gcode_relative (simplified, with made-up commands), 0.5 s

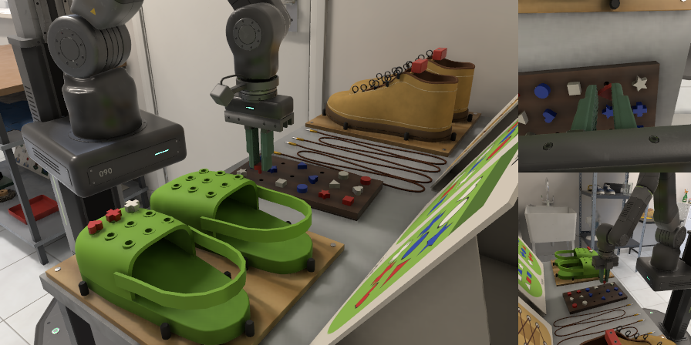R 431 105 45, 0 0 -100, -97 -22 0, 15. Camera 926 -365 365, -65 61 -45, 70 72 -4

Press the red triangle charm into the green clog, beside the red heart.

G91 G1 X15.5 Y-74.8 Z69.3 A-0.2 B-0.2 C-1.2 S0.0
